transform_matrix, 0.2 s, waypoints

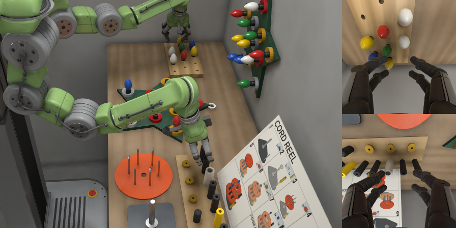R 541 -270 972, 34 0 -94, 0 100 0, 61, tips 18 -38 147, 18 38 147, -18 38 147, -18 -38 146. L 546 431 949, 0 34 -94, -100 3 1, 48, tips 19 32 147, 18 -32 147, -18 -32 147, -18 32 146. Base. Camera 292 -1079 1879, 13 73 -67, 99 -12 6
right matrix: -0.940 0.002 0.340 0.541 0.003 1.000 0.002 -0.270 -0.340 0.003 -0.940 0.972; gripper: 0.061; thumb: 0.018 -0.038 0.147; index: 0.018 0.038 0.147; middle: -0.018 0.038 0.147; ring: -0.018 -0.038 0.146
left matrix: -0.037 -0.999 0.001 0.546 -0.941 0.035 0.338 0.431 -0.338 0.012 -0.941 0.949; gripper: 0.048; thumb: 0.019 0.032 0.147; index: 0.018 -0.032 0.147; middle: -0.018 -0.032 0.147; ring: -0.018 0.032 0.146
base: 0.000 0.000 0.000

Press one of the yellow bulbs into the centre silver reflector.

right matrix: -0.941 0.002 0.340 0.541 0.003 1.000 0.002 -0.270 -0.340 0.003 -0.941 0.971; thumb: 0.018 -0.039 0.147
left matrix: 0.102 -0.994 -0.042 0.573 -0.933 -0.110 0.343 0.480 -0.346 0.005 -0.938 0.950; thumb: 0.018 0.032 0.147; ring: -0.018 0.031 0.146
